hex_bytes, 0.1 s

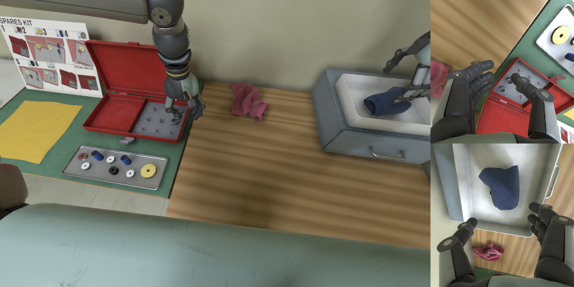R 536 326 417, 11 98 14, 0 14 -99, 92, tips 0 -56 145, 23 54 147, 0 54 147, -23 62 144. L -95 415 375, -1 100 -1, -94 -1 -35, 31, tips 0 25 145, 23 -23 146, 0 -23 147, -23 -23 147. Base. Camera 586, 0 85 53, 100 0 0

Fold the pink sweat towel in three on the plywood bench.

6EF83A7F97CA7F8904435800800800800800800800800800800800800800800800800800800C26800800800800800800800800800800800800800800800
